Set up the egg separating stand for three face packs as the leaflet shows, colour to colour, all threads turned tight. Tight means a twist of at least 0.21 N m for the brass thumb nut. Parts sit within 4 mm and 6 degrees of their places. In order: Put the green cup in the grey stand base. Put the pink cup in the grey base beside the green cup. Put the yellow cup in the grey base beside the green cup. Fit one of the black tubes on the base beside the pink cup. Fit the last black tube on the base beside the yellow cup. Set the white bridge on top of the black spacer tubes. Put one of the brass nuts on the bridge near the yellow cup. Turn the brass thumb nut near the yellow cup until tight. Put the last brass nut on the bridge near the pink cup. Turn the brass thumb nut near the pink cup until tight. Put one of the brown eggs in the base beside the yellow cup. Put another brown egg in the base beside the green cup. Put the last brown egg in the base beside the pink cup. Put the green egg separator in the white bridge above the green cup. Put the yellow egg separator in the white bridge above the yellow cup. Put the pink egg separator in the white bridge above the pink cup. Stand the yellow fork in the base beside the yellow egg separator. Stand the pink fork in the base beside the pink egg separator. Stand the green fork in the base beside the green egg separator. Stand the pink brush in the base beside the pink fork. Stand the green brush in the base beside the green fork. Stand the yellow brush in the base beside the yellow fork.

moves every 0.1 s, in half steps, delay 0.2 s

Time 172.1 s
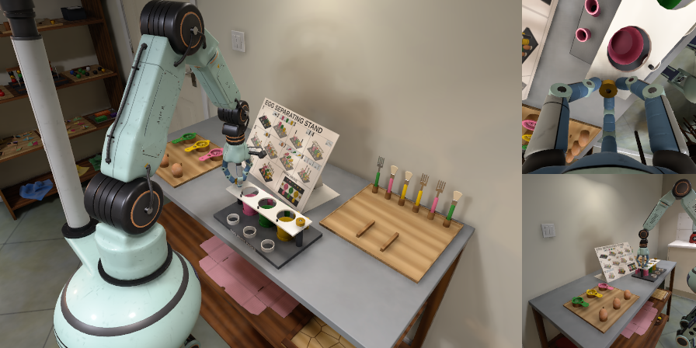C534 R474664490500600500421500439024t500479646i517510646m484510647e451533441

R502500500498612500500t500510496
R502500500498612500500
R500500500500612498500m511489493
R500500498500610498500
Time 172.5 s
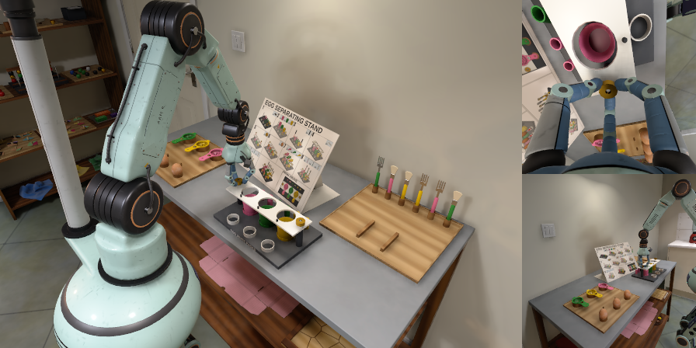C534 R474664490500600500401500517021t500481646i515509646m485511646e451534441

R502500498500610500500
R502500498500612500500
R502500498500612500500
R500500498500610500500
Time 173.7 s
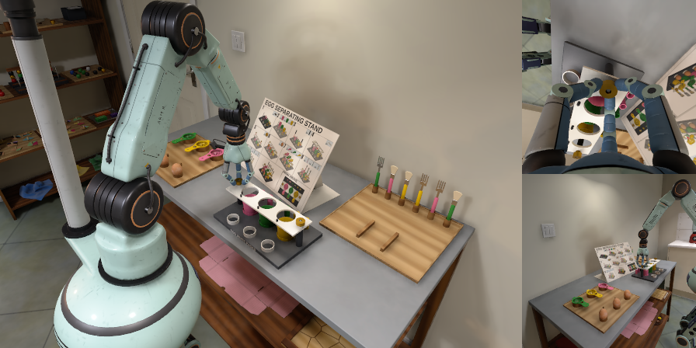C534 R475664490500600500588500547021t500481646i515509646m485510646e452534441

R498500498498610500500
R498500498500610500500
R496500498500612498500
R496500498498612500500
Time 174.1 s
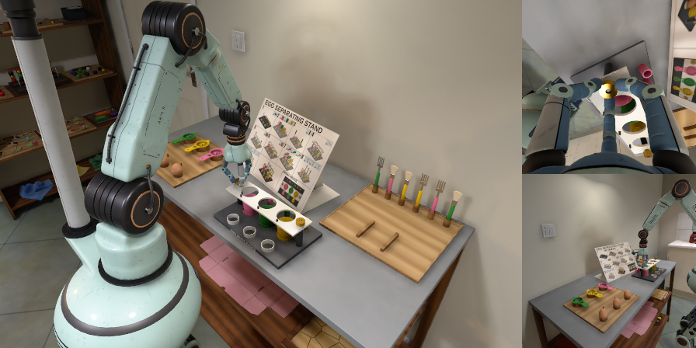C534 R475664490500600500595500467021t500481646i515509646m485510646e452534441

R498500498500610500500
R498500500500610500500
R496500500500612500500
R498500500498604500500
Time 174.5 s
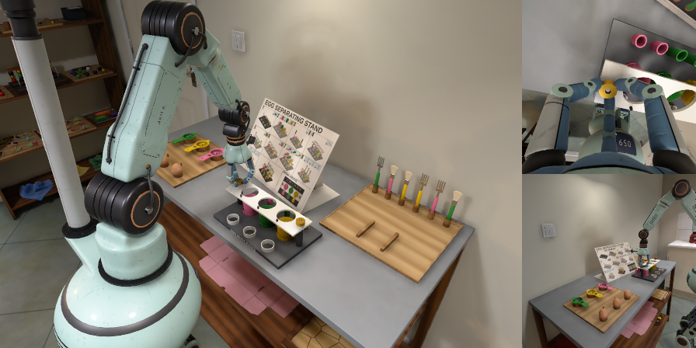C534 R475664490500600501540501408021t500480646i515509646m485510646e452534441

R498500500498566500500
Ri489495494m509487493
hold
hold
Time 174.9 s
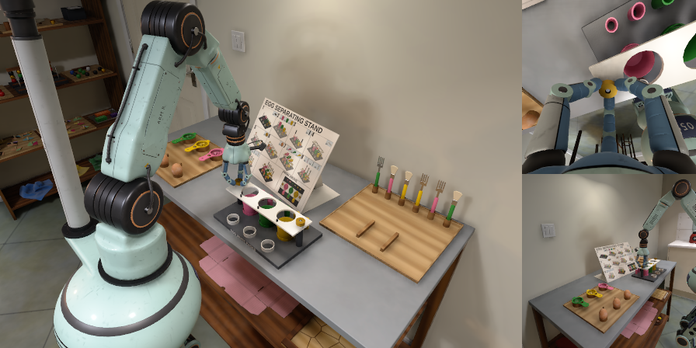C534 R475664490500600500481500402021t500480646i515509646m485509646e452534441

R498500502500500500500t500505498i495497498m505494497
R498498502500492500500t500501500i501500500m501500500
R498498502500454500500t500498500i502501500m498501500
R498500500500412500500t500496500i503501500m497502500
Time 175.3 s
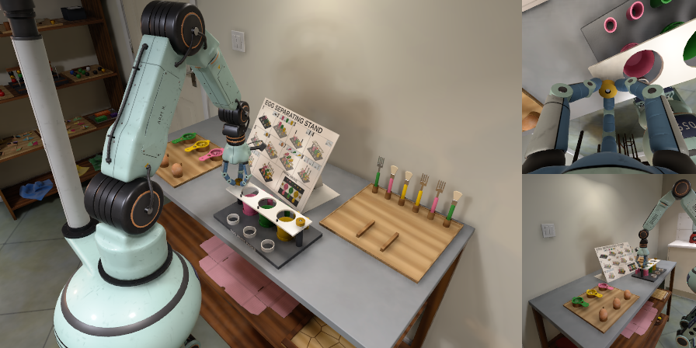C534 R475664490500600500481500402022t500480646i515510646m484509646e452534441

R500500500500392500500
R500500500500390500500
R500500500500390502500t500501500i501500500m498501500
R500500500500390502500t500501500i502501500m498501500
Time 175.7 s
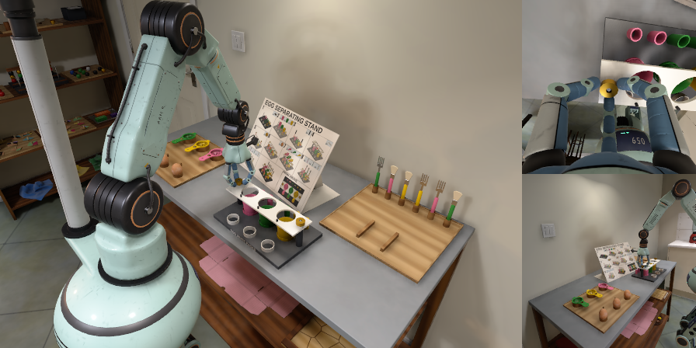C534 R475664490500600500543500410029t500476646i518511646m482511646e451534441

R500500500502390502500
R500500500502390500500t500499500
R500500500500390500500
R500500500500388500500m499500500
